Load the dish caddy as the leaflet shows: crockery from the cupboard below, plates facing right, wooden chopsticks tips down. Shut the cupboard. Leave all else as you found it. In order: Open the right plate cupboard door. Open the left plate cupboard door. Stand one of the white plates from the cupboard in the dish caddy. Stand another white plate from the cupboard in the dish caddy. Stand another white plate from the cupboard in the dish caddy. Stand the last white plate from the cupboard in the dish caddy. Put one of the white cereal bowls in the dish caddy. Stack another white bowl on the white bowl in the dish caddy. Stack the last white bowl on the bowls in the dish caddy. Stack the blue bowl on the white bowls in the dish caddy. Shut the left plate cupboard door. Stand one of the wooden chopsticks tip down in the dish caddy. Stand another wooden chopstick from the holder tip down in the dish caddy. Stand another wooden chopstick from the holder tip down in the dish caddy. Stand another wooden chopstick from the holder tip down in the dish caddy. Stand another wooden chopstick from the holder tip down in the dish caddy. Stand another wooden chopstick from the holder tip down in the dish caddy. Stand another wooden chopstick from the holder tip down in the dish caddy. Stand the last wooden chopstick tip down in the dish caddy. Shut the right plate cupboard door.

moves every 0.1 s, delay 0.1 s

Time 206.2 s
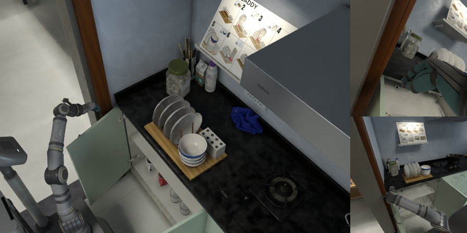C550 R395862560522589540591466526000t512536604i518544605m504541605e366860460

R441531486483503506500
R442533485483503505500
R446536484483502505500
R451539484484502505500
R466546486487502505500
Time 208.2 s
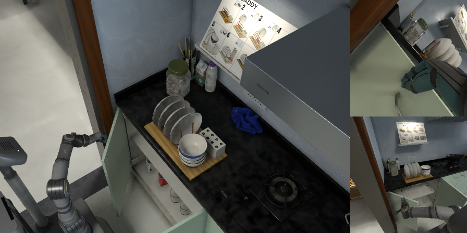C550 R410898536543588522578452539000t512536604i518543605m504541605e376851437

R552514513507494488500
R548514513507494488500
R544513511506495489500
R540512510506495490500e489508525
R536510509506496491500
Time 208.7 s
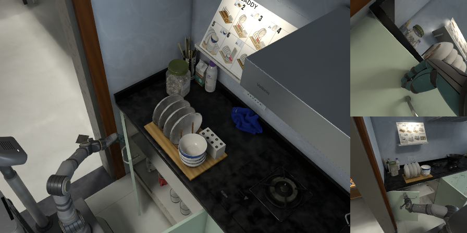C550 R431903541555576534565435540000t512536604i518543605m504541605e375852443

R531509509506496493500
R521505506504497495500
hold
hold
hold
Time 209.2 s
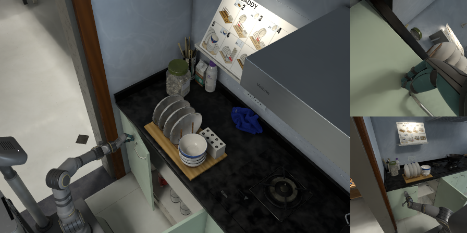C550 R443907545560568541556427539000t512536604i518543605m504541605e372855451

hold
hold
R507501502501499499500
R514502505502498497500
R518502507503498496500
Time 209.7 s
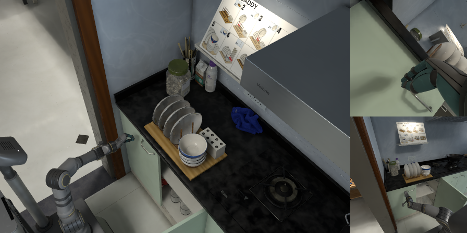C550 R443906545560568542556427539000t512536604i518543605m504541605e372855452

R517501508503498496500
hold
hold
R502500501
R501500500
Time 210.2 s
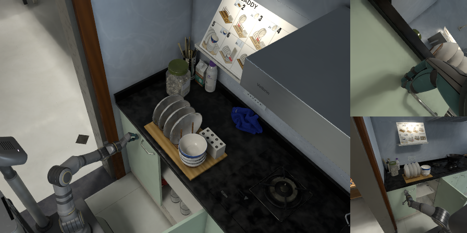C550 R449907548562564545552423538000t512536604i518543605m504541605e372858457

hold
hold
R487500490500500499500
R475502484499500498500
R471505490495502500500
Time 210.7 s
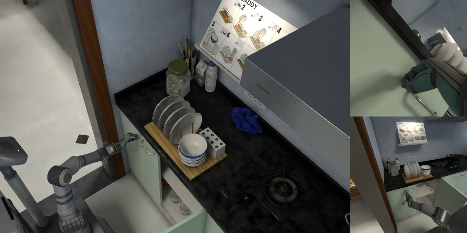C550 R447907546563563545551423538000t512536604i518543605m504541605e372857456

R478509504491504503500e489501500
R486512515488505506500
R489514519486504508500
R490514520486502509500
R491514519487500510500
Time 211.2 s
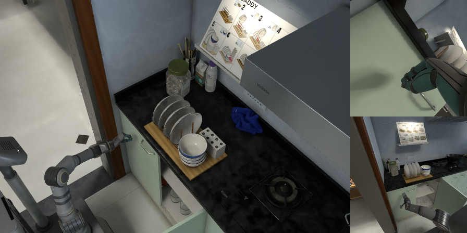C550 R439911548562571534556430544000t512536604i518543605m504541605e368857456

R493514517488499511500
R494514514489498511500
R495512512489497512500
R496511509490496512500
R498508505491495513500
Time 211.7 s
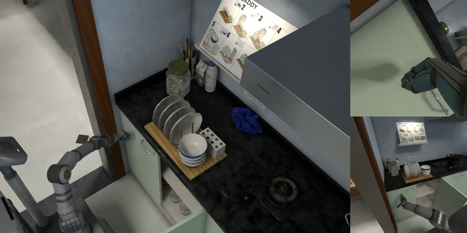C550 R435918555548585520565450557000t512536604i518543605m504541605e370860461

R500506502492494513500
R501502498492494513500
R502500494493494513500
R503496490493494512500
R503494486494493512500
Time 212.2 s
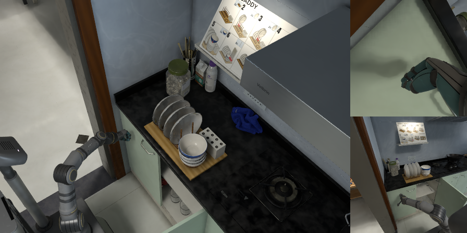C550 R434921554530595512568470567000t512536604i518543605m504541605e377859460

R504491482494493511500
R505489479495492511500
R507487476495492510500
R508485473496492509500
R511483470497492507500
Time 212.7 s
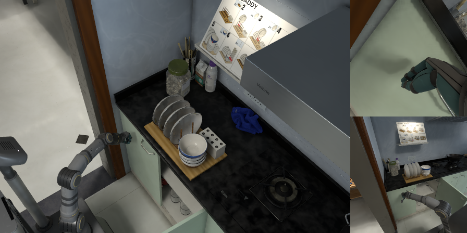C550 R435917546514599506564486576000t512536604i518543605m504541605e384855452

R513482467498493506500
R518481465500493505500
R522480463501494504500
R527480462503495502500
R532479461504496500500
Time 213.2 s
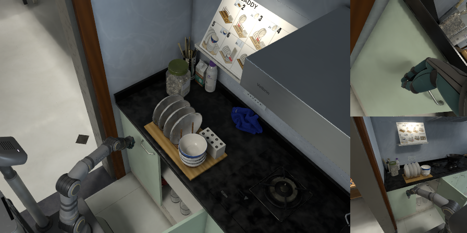C550 R442909532506600507557491582000t512536604i518543605m504541605e386852441

R538479462506498497500
R541480464506499496500
R531486474505500496500
R518492486
hold
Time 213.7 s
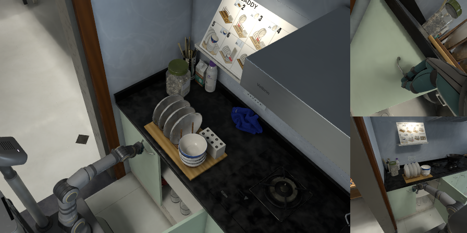C550 R456901519509598515554483582000t512536604i518543605m504541605e385851434

hold
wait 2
R500497500
R500493500e500493500
R500486500e500486500
R501480500e500478500
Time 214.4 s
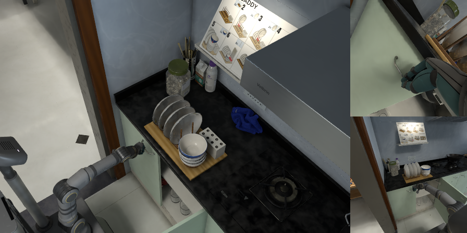C550 R457901518510598515554482582000t512536604i518543605m504541605e385850433

R501474500e500475500
R501468500e500473500
R500468499e500473500
R500470499e500473500
R500473499e500473500
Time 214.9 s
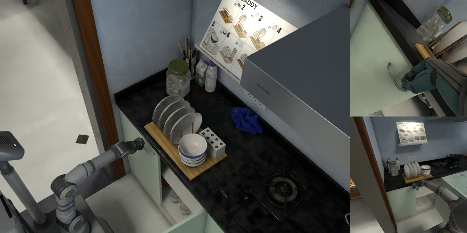C550 R457889518510598515554482582000t512536604i518543605m504541605e385840433

R501473500e500473500
R501473500e500473500
R501474500e500473500
R500473500e500473500
R500472500e500473500
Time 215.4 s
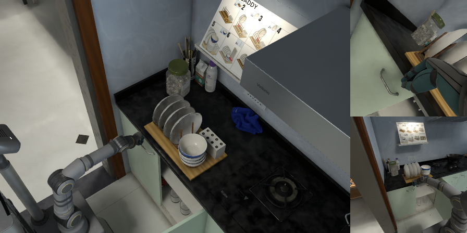C550 R457878518510598515554482582000t512536604i518543605m504541605e385829433

R500473500e500473500
R501473500e500473500
R501474500e500473500
R501473500e500473500
R501473500e500473500
